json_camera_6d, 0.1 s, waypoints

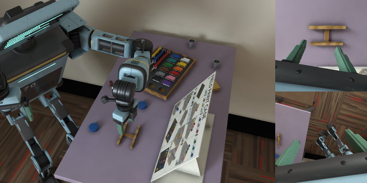R -408 91 945, 1 70 71, -98 14 -13, 110. L -47 140 1204, 1 69 72, 51 -62 60, 69. Base. Camera 1060, -1 -70 -71
{"right": {"position": [-0.408, 0.091, 0.945], "rotation": [0.193, 0.700, -0.688, -0.981, 0.143, -0.129], "gripper": 0.110}, "left": {"position": [-0.047, 0.140, 1.204], "rotation": [-0.863, -0.359, 0.356, 0.505, -0.623, 0.597], "gripper": 0.069}, "base": [0.000, 0.000, 0.000]}

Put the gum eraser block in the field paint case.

{"right": {"position": [-0.408, 0.091, 0.945], "rotation": [0.192, 0.700, -0.688, -0.981, 0.143, -0.128], "gripper": 0.110}, "left": {"position": [-0.046, 0.140, 1.205], "rotation": [-0.863, -0.358, 0.355, 0.504, -0.623, 0.597], "gripper": 0.069}, "base": [0.004, 0.031, 0.029]}
